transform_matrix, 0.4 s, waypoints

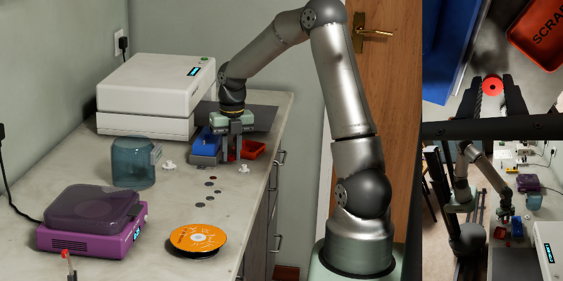R 385 -352 27, 0 0 -100, -89 -45 0, 25. Camera 77 1369 752, 19 -91 -36, -98 -21 1
matrix: 0.454 -0.891 -0.001 0.385 -0.891 -0.454 0.003 -0.352 -0.003 -0.001 -1.000 0.027; gripper: 0.025

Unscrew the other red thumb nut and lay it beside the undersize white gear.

matrix: 0.423 -0.906 -0.001 0.386 -0.906 -0.423 0.003 -0.352 -0.003 -0.001 -1.000 0.013; gripper: 0.000
